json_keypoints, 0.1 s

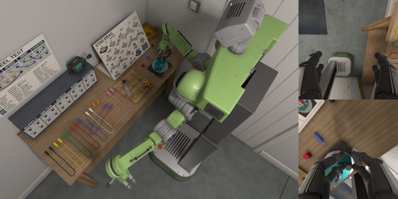R 478 -270 81, 0 0 -100, -64 -77 0, 16, tips 18 -15 147, 18 16 147, -18 17 147, -18 -16 147. L 151 567 152, 1 -1 -100, 100 0 1, 126, tips 18 74 147, 18 -74 147, -18 -74 147, -18 74 147. Base. Camera -26 639 1309, 26 -39 -88, -79 -62 4
{"right": {"points": [478.3, -270.0, 201.1, 489.6, -255.9, 81.1, 466.9, -283.3, 81.0], "thumb": [18.4, -15.4, 147.0], "index": [18.4, 16.2, 146.7], "middle": [-18.4, 16.6, 146.7], "ring": [-18.4, -15.7, 146.9]}, "left": {"points": [149.9, 567.2, 271.9, 223.8, 566.7, 152.5, 77.7, 566.4, 151.4], "thumb": [18.4, 74.0, 146.6], "index": [18.4, -74.1, 146.5], "middle": [-18.4, -74.1, 146.5], "ring": [-18.4, 74.1, 146.5]}, "base": [0.0, 0.0, 0.000]}

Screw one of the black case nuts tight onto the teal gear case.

{"right": {"points": [480.6, -265.8, 201.6, 486.4, -252.8, 81.6, 474.2, -278.2, 81.5], "thumb": [18.4, -11.4, 147.0], "index": [18.4, 11.2, 146.7], "middle": [-18.4, 15.6, 146.7], "ring": [-18.4, -13.2, 146.8]}, "left": {"points": [149.6, 567.4, 271.9, 223.6, 566.8, 152.5, 77.5, 566.6, 151.3]}}
